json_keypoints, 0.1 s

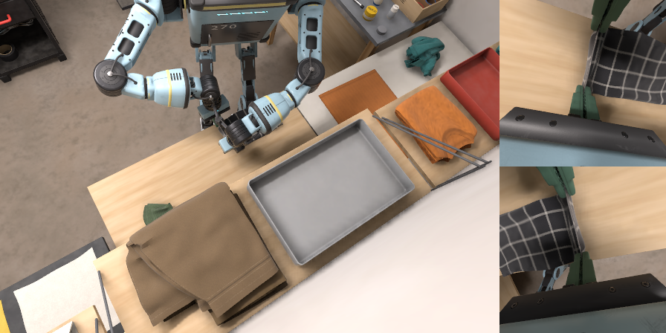R 378 -112 816, 13 14 -98, 37 -93 -8, 2. L 484 -70 816, -22 -1 -97, -37 93 8, 2. Base. Camera 994 -220 1988, -33 16 -93, 18 98 10
{"right": {"points": [362.4, -128.3, 933.5, 373.9, -101.3, 816.6, 382.1, -122.0, 814.8]}, "left": {"points": [510.6, -69.2, 933.0, 479.8, -60.0, 816.8, 488.1, -80.7, 815.1]}, "base": [0.0, 0.0, 0.000]}

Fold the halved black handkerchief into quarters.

{"right": {"points": [352.7, -105.3, 960.7, 365.1, -82.0, 843.0, 374.3, -105.1, 842.0]}, "left": {"points": [501.9, -44.9, 962.0, 472.3, -41.5, 845.2, 480.5, -61.9, 844.6]}, "base": [0.0, -0.1, 0.000]}
